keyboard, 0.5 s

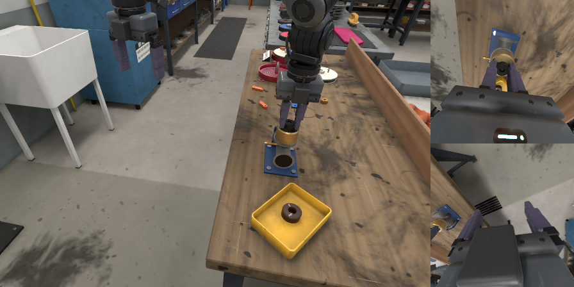R -175 234 570, 0 100 0, -90 0 43, 94. L 194 347 518, 0 100 0, 99 0 -14, 26. Base. Camera 483, 1 63 78, 100 -1 0

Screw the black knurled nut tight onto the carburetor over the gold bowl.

L> z11
